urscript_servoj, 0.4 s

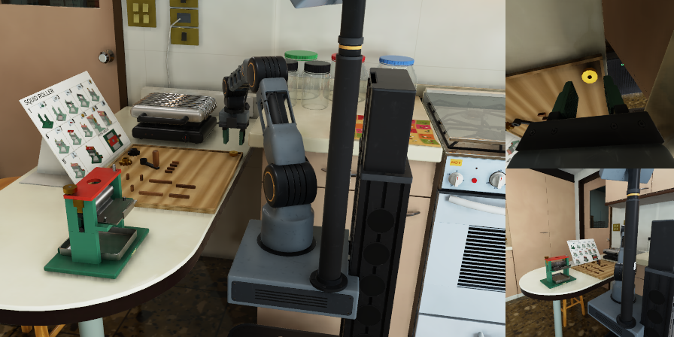R joints 62 33 82 0 65 -151, 303 -460 830, 0 1 -100, -100 1 0, 44. Torso joints 320. Base. Camera -53 1248 1436, 15 -91 -38, -98 -18 2
servoj([1.0861, 0.5766, 1.4300, 0.0022, 1.1400, -2.6439])
rq_move(135)
set_torso([0.320])
set_base([0.000, 0.000, 0.0000])

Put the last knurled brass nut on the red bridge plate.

servoj([1.0851, 0.5823, 1.4318, 0.0026, 1.1336, -2.6439])
set_base([0.000, 0.000, -0.0004])
